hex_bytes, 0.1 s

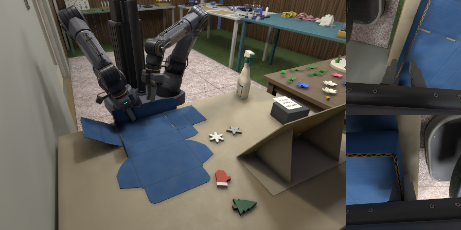R -196 539 798, 29 96 3, -42 9 90, 2. L -112 468 845, -14 97 -22, 62 -9 -78, 23. Base. Camera 1186, -1 55 83, 100 2 0

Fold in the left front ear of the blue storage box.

800800800800800800FFF8F68117B67D5831738FEC800800800
